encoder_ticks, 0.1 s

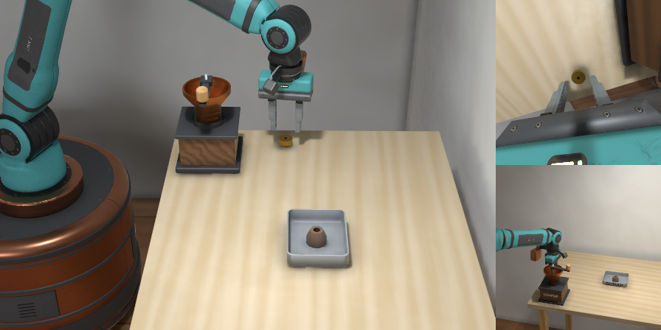R joints -10 17 92 0 71 -105, 805 136 52, 0 0 -100, -90 -43 0, 43. Camera 1664 -1142 939, -51 67 -54, 81 59 -2
1930,2244,3092,2048,2852,851,43

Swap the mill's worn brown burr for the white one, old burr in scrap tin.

1930,2249,3107,2048,2831,851,43
